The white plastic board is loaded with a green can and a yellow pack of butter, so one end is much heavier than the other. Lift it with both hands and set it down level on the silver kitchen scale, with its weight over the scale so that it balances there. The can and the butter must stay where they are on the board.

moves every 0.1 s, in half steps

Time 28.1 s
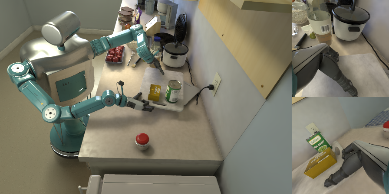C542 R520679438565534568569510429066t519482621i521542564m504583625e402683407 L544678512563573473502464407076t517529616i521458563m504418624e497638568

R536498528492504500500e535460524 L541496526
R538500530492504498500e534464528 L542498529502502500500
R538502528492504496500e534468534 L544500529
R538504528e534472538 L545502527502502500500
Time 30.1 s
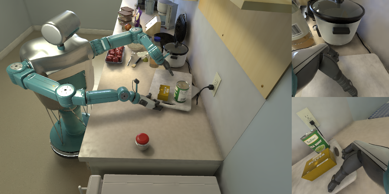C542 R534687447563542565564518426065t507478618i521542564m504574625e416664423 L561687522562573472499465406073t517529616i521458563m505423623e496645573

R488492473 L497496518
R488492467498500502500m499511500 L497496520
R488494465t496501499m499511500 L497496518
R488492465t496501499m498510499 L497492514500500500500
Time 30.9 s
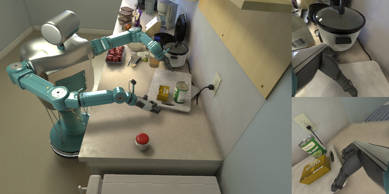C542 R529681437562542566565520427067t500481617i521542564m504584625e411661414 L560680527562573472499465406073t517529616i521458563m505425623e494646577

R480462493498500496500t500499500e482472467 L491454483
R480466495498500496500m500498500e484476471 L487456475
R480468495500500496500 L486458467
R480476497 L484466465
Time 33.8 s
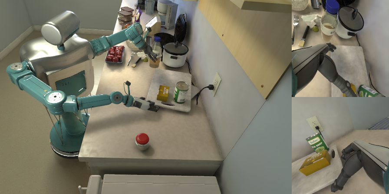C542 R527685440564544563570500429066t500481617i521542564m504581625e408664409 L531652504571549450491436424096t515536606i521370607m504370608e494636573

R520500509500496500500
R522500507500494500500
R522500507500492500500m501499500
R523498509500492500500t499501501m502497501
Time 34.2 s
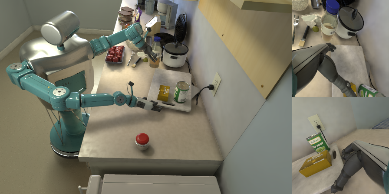C542 R531685441562544565573500431069t500479616i521542564m504582625e412662414 L531652504572549450491436424096t515536606i521370607m504370608e494636573

R525498509500492500500m502496501
R523498511500492500500t499502501m502495501
R520500509t499501500m501495499
R516500509500496498500t499500500
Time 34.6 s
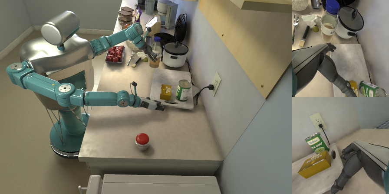C542 R535685442559544568575500434069t499477616i521542564m505580626e416662422 L531652504571549450491436424096t515536606i521370607m504370608e494636573

Rm499495498
hold
hold
hold
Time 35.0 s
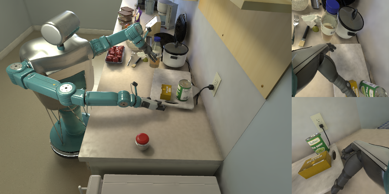C542 R536684442559544568576500435069t498477616i521542564m504579625e416663424 L531652504571549450491436424096t515536606i521370607m504370608e494636573

R490496495t519524509i500497528m500519501
R475488485t521523511i500517554m501525501
R460476468t522519508i501552557m501530498
R448468459t509503502i500561533m500514499e453470415
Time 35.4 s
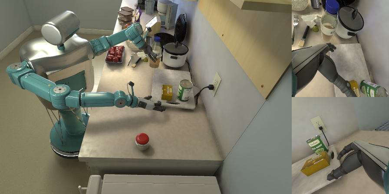C542 R530681438559543568576499435078t520497626i521573625m505607625e412659415 L532652504571549450491436424096t515536606i521370607m504370608e494636573

R443456455t499493498i500544506m500504499
R441446454t495491498m500498501
R444438459i500509498
R448438463
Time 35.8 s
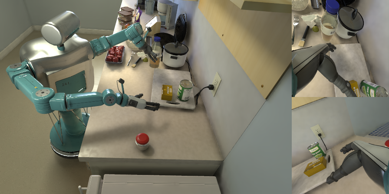C542 R518670429559543568576500435096t516489623i521605624m504607626e401652400 L531652504571549450491436424096t515536606i521370607m504370608e494636573

R454438465
R460440470t499499500
R469450478
R481464487
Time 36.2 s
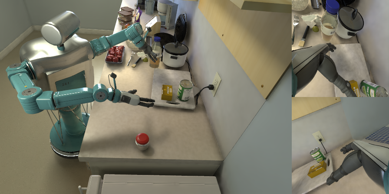C542 R511659423559543568576500435096t515488623i521606624m504607626e393646394 L531652504571549450491436424096t515536606i521370607m504370608e494636573

R490480493
hold
hold
hold
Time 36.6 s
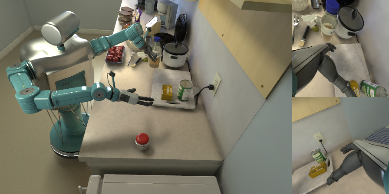C542 R510657423559543568576500435096t515488623i521606624m504607626e392645393 L531652504571549450491436424096t515536606i521370607m504370608e494636573

hold
hold
hold
hold
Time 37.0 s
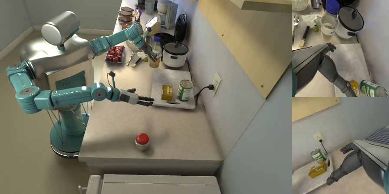C542 R510657423559543568576500435096t515488623i521606624m504607626e392645393 L531652504571549450491436424096t515536606i521370607m504370608e494636573

hold
hold
hold
hold
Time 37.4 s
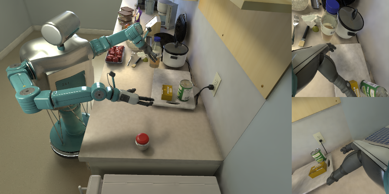C542 R510657423559543568576500435096t515488623i521606624m504607626e392645393 L531652504571549450491436424096t515536606i521370607m504370608e494636573

done
